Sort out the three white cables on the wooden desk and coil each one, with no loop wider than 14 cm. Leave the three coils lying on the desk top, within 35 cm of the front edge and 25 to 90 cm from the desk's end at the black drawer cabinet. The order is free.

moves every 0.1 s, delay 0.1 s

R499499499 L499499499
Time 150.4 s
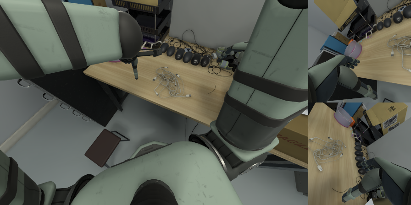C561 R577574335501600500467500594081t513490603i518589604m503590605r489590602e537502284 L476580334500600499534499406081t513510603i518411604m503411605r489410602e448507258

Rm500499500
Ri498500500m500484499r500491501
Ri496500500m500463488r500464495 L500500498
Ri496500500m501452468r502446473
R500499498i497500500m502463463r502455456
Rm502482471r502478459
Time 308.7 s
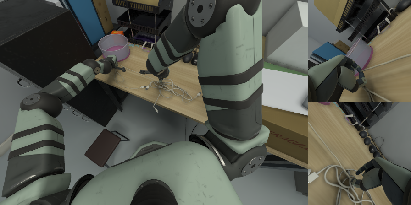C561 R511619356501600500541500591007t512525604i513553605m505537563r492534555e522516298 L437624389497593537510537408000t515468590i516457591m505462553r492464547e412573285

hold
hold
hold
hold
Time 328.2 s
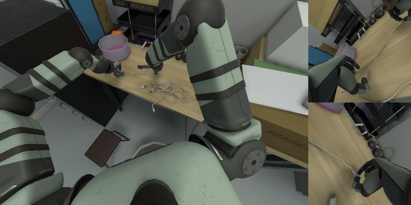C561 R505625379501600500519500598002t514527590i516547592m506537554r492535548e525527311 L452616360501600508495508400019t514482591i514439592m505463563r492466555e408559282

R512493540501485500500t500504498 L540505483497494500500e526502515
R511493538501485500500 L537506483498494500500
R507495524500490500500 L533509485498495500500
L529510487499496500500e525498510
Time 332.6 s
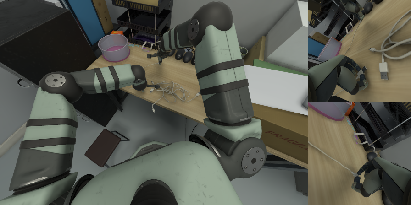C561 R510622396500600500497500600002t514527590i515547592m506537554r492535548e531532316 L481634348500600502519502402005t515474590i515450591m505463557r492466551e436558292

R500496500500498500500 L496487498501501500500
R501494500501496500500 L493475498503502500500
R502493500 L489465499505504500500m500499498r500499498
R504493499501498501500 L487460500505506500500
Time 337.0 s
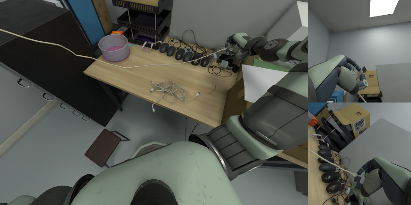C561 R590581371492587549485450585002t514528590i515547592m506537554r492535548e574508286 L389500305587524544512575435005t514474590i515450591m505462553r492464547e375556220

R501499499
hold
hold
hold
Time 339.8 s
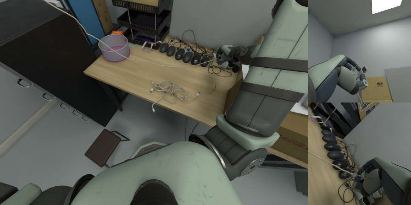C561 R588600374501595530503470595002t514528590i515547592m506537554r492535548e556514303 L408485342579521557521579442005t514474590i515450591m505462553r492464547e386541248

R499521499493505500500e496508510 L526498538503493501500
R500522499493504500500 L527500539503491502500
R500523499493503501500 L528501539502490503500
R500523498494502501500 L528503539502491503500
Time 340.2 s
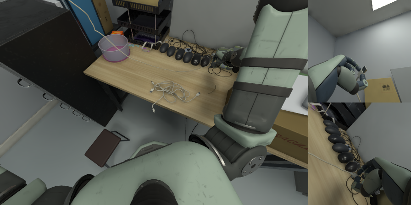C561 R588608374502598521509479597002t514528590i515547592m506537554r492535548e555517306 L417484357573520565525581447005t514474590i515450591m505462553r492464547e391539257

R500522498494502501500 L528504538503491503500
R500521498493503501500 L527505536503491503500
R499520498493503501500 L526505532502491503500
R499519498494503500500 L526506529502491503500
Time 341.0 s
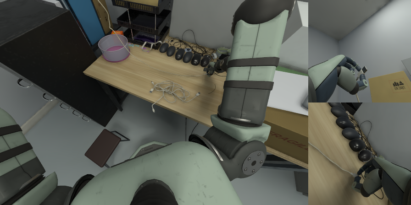C561 R587627372501600503518497598002t514528590i515547592m506537554r492535548e553527315 L441491388552526581527585455005t514474590i515450591m505462553r492464547e415535277

R497512497498503500500 L521529517496496505500
R496511497498503500500 L519529514496496505500
L511518507
R499501498
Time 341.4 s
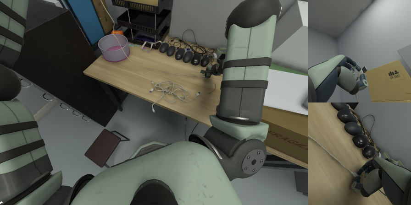C561 R587632371500600500523500597002t514528590i515547592m506537554r492535548e552529317 L449503395546534582524584452005t514474590i515450591m505462553r492464547e420538281

Rt500504498
Ri501497499 L499499497
hold
Rt500503499
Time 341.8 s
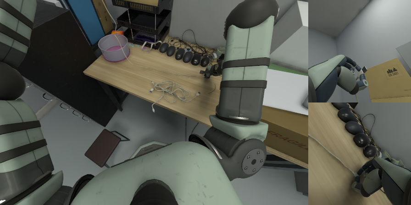C561 R587632372500600500523500597002t514528590i516547592m506537554r492535548e552530317 L450504396546534582524584452005t514474590i515450591m505462553r492464547e420538281

hold
Rt499504498i500496498 L499499497
Rt500505498i501495498m500500499
Ri501494497m500501499r500501499
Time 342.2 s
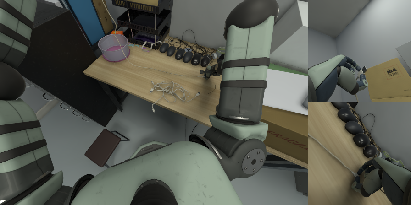C561 R587632371500600500523500597002t514528590i516547592m506537554r492535548e552530317 L450504396546534582524584452005t514474590i515450591m505462553r492464547e420538281

Ri501495498
Ri500494497
Rt500506497m500500499
Rt500507497i501493496
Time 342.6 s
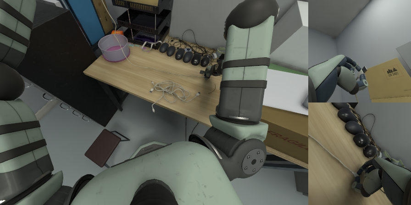C561 R587632371500600500523500597002t513528590i516547592m506538553r492536547e552530317 L450504395546534582524584452005t514474590i515450591m505462553r492464547e420538281

Rt501508497i502492496
hold
Rt500504498i500496498 L500501498
Rt499500500i499500500 L502502497
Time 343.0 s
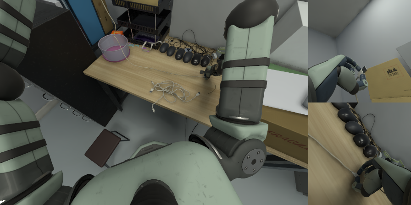C561 R587632371500600500523500597002t514528590i517547592m506538552r492536547e552530317 L450504395546534582524584452005t514474590i515450591m505462553r492464547e420538281

Rt499499500i499501500 L503503497
Rt500499500 L504503497499500500500
Rt500498500i499502500 L504503497
Rt500498500i499502500 L504502496
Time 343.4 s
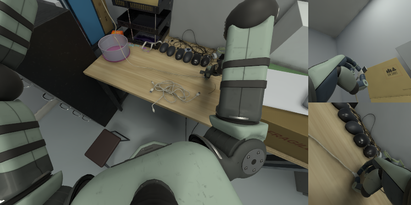C561 R587632371500600500523500597003t513527590i516548592m506538552r492536547e552530317 L451505395546534582525584451005t514474590i515450591m505462553r492464547e419538280

R499495499t500494500i499506500m500500501 L503503497
R499488499t500492501i499510500m500499505r500499504 L503503497
R499482500t500490501i498512499m500498506 L502502497
R500479500t500491500i499512499m500499506r500499504
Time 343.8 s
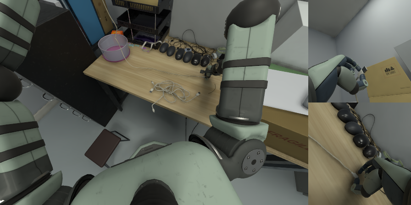C561 R586630371500600500523500597011t513522590i515553592m506537554r492536548e552528316 L453506394546535582525584451005t514474590i515450591m505462553r492464547e418538280

R494483499500489500500t500489502i499512500m500500505r500499504 L500500497499501500500
R482490499500470500500t500488505i499511503m500501504r500499504
R474495499500456501500t500487509i499512507 L500499498
R471497498500451501500t500489511i500510510
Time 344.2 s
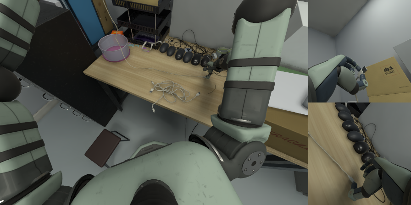C561 R582624372500600500495500600033t513508594i513570593m506537561r492534554e557525314 L453507394546535581524583450005t514474590i515450591m505462553r492464547e418538280

R471498498501451501500t500494507i500507507r500500501
R470498497501451501500t500499502
R472497497501451500500t500500499
R476497496500450500500
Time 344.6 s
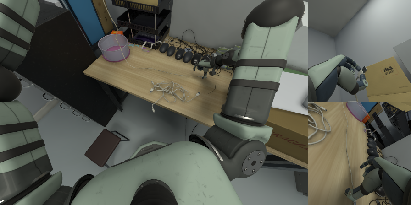C561 R569623371500600500430500571045t513500602i513579602m506537562r492534555e564532316 L453507394546535581524583450005t514474590i515450591m505462553r492464547e418538280

R483498496500450501500
R492499496500451501500e535535505
R499498496500454501500e539537500
R502496497501459501500e531542501
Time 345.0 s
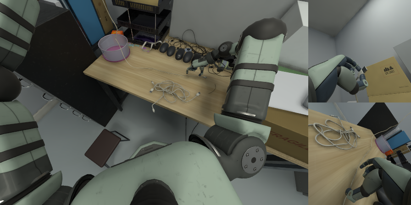C561 R563623370500600500400500505046t513500601i513579602m506537562r492534555e576545319 L453507394546536581524583450005t514474590i515450591m505462553r492464547e418538280

R503497498501464499500e520538503
R502498498500477499500
R499497497500491500500
hold
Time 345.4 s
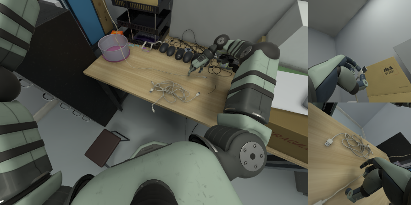C561 R565622370500600500407500463046t513500601i513579602m506537562r492534555e582555319 L453507394546536581524583450005t514474590i515450591m505462553r492464547e417538279

hold
hold
hold
hold
R498500497
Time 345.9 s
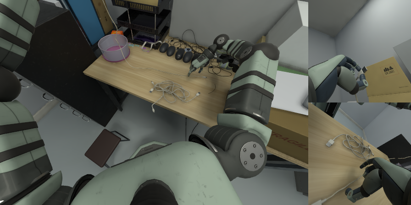C561 R564622370500600500407500463046t513500601i513579602m506537562r492534555e581555319 L453507394546535581524583450005t514474590i515450591m505462553r492464547e417538280

hold
R498499498
hold
hold
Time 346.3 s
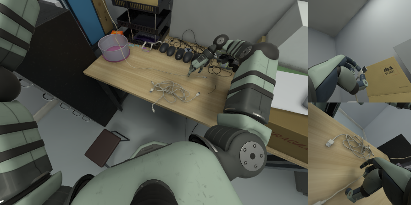C561 R564623370500600500407500463046t513500601i513579602m506537562r492534555e581555320 L453507394546535581524583450005t514474590i515450591m505462553r492464547e417538280

hold
Rt500499501i501502502m499500506r500499502
Rt500496502i502503503m499504521r499499516
Rt501493503i504506503m498524538r498512537
Rt501491502i504505502m498544537r498539545
Rt501495501i503506500m498547523r497552532
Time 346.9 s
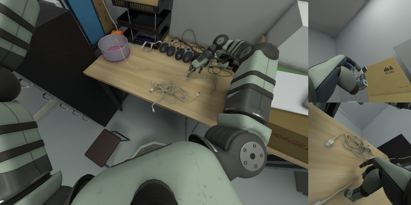C561 R564623370500600500407500463058t513494604i515584605m503546591r491536581e581555320 L453507394546535581524583450005t514474590i515450591m505462553r492464547e417538280

Rt499497499m501534506r499542512
Rm501516500r500521500
Rr501512498
Ri500501500
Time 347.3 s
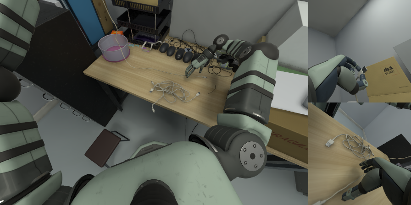C561 R564623370500600500407500463081t513491603i518588604m503587605r489583603e581555320 L453507394546535581524583450005t514474590i515450591m505462553r492464547e417538280

hold
hold
Lt502493497r500499500
hold
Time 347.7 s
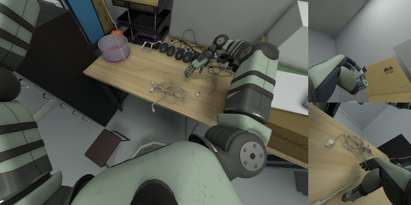C561 R564623370500600500407500463081t513490603i518589604m503589606r490590602e581555320 L453507394546535581524583450005t514474590i515450591m505462553r492464547e417538280

hold
hold
hold
hold
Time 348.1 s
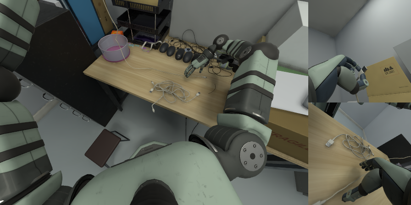C561 R564623370500600500407500463081t513490603i518589604m503589606r490590602e581555320 L453507394546535581524583450005t516474590i515450591m505462553r492463547e417538280

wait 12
Lt499493497
hold
hold
hold
hold
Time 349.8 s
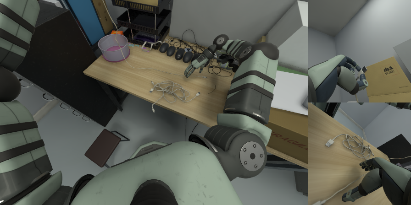C561 R564623370500600500407500463081t513490603i518589604m503589606r490590602e581555320 L453507394546535581524583450005t515474590i515450591m505462553r492463547e417538280

hold
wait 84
R501506501496496499500
R503513502493493499500
R504516501494495500500
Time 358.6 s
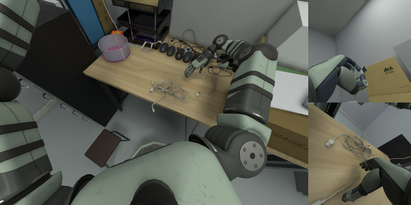C561 R564625370501600496409499459081t513490603i518589604m503589606r490590602e582562321 L453507394546535581524583450005t515474590i515450591m505462553r492463547e418538280

R501513499
R499509498
R499504497500504500500
R498501498500517500500 L499502497500500501500
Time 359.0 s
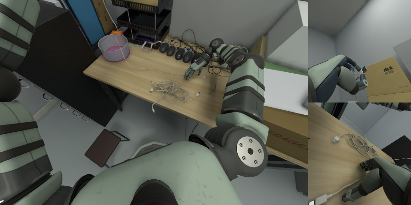C561 R565630370500600492410497457081t513490603i518589604m504589606r490590602e581565321 L453507394546535581524583450005t515474590i515450591m505462553r492463547e417538280

R497501498500530499500 L501505497
R496500498500537500500 L502507497499501501500
R496500499499541500500 L502508498499502501500
R497500500499544500500 L502510498499502502500
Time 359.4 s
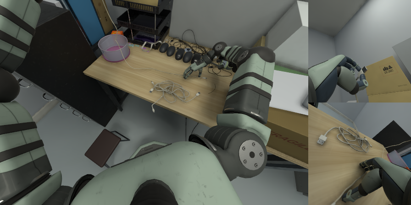C561 R564630371498600493400497492081t512489603i518589604m504591605r490590602e581556320 L453509394546537581523583449005t515474590i515450591m505462553r492463547e416539280

R499500500500545499500t501500500m499499500 L502510497499502502500
R500500500500545499500m498499500e487462488 L502510497498502502500
R499500501500545499500t502501500m498498500 L503511497498502503500
R498500502500545499500 L503513497497503503500
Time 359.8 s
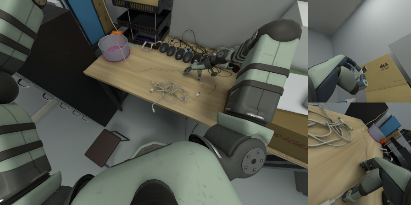C561 R563630371494600496416497554081t512489603i518589604m504591605r490590602e575537316 L455513393548540578519582447005t515474590i515450591m505462553r492463547e415540279

R498500503500545499500t501502500 L502515497497503503500
R498500503499545499500t501503501 L502517498497503503500
R498501502499544500500t501504501 L502518498497503504500
R498501502500544500500t500501501 L503518497496503504500e497507502
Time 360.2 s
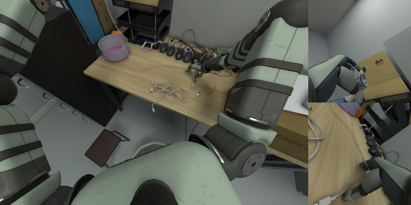C561 R562630373493600500467497595081t513491603i518589604m503590605r490590602e567526312 L456520393549545575513581443005t515474590i515450591m505462553r492463547e413541279

R498502502499544499500t499499501 L503518497496503504500
R497502502499545499500t500498500m500498501 L502519497497503503500
R498502502499545500500t500498499 L502520498497503503500
R498502502499545500500 L503519498497503504500
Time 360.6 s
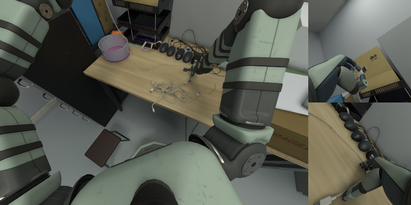C561 R562630375495600505540497592081t513490603i518589604m503590605r490590602e546523313 L457530392550552569505578438005t515474590i515450591m505462553r492463547e411544279

R499503501499545500500t500499500 L504518497497503504500
R500503501499545500500m499498501 L504518497497502504500
R500503500499545500500 L503518497497502504500
R499503500499545500500 L504517497497503504500
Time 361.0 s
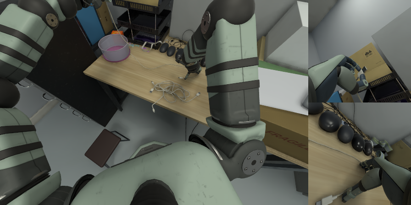C561 R563629376500600508588496548081t512489603i518589604m504590605r490590602e534530316 L459538391549558565498575434005t515474590i515450591m505462553r492463547e410545279

R499503499499546501500 L504517497497503503500
R499503499499546501500 L504516498497502503500
R500503498499545501500t501501501m499498501 L504516498497502504500
R500503498499545501500 L504515497497503504500
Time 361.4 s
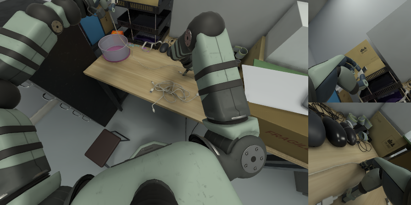C561 R563629376505600507598496483081t512488603i518589604m504590606r490590602e530543322 L460546390548563561492572431005t514474590i515450591m505462553r492463547e410546279

R501503497499545501500 L504515497498502503500
R499504497500545502500m499498500 L504516497498502503500
R498504497500545502500e509553512 L504515497497502503500
R498504497500545502500t501501501m498498500e522546509 L504514497497502504500
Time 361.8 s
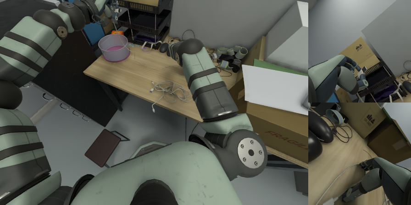C561 R564629375508600504567497426081t512489603i518589604m504590605r490591602e531563327 L462553389547568557486569429005t514474590i515450591m505462553r492463547e409547279

R498504496500545502500e533535508 L504515497498502504500
R499504496500545502500e540525506 L504515497498502503500
R499503496500545502500r499499501e541519504 L504514497497502503500
R499503496500545501500t501502501m498496501e538515502 L504515498497502504500
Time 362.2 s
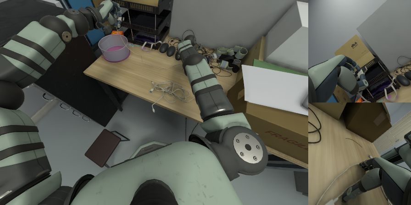C561 R563630374508600498508497400081t512489603i518589604m504591605r490591602e545573330 L463560388545572553481565427005t514474590i515450591m505462553r492463547e409548280

R500503496501545501500e531507500 L503514498498502504500
R500502496501545501500m498496501r499498500e525502499 L503515497498502503500
R499503496501545500500m498495501e517507498 L503514497497502503500
R499503496501545500500r498498500e513507498 L503514498497502503500e503505504
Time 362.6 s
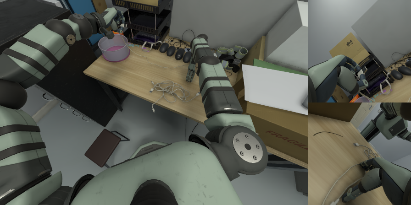C561 R563629373505600493445497416081t512490603i518589604m503590605r490591602e555574329 L464566387543576549475562425005t514474590i515450591m505462553r492463547e410549281

R500503497501546500500t502501500e515499497 L503514498498502503500
R500502497500536500500t502501500 L502512498498501503500
R500502498500517500500
Ri500501500m498496502 L501500499
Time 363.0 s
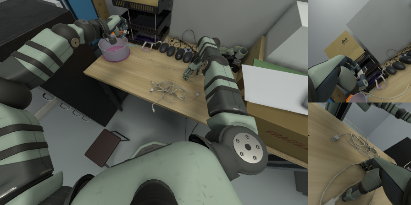C561 R563630372500600492410497456081t513490603i518589604m503589605r489590602e559572329 L465571387540579545471558424005t514474590i515450591m505462553r492463547e410550281

hold
Rm498497502r500499501 L500499499
R500503499t501500500
hold
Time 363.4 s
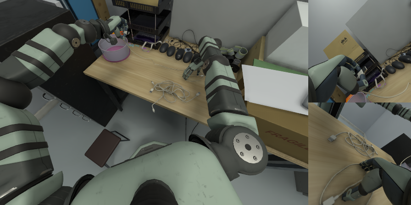C561 R563629372500600492409496459081t513490603i518589604m503589606r489590602e560572329 L465572387540580545471558424005t514474590i515450591m505462553r492463547e411550281

Rm499497501 L500499500
R500503499501500499500
Rm499498500 L500500500
Rr501499500
